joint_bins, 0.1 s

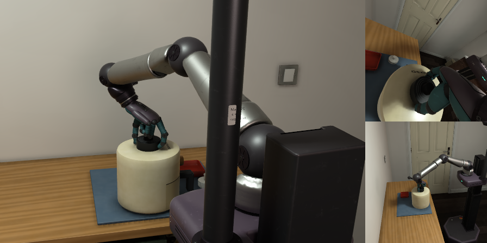R joints -7 68 21 43 -38 104 151, 633 68 217, 0 0 -100, -62 -78 0, 68, tips 16 4 125, 23 87 125, 6 87 125, -10 40 58, -21 39 53. Torso joints 881. Base. Camera -693 473 778, 88 -34 -33, -35 -93 3

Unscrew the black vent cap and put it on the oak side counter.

131 117 132 153 110 105 108 142 128 128 128 128 128 128 128 128 128 128 128 128 128 128 128 129 128 128 128
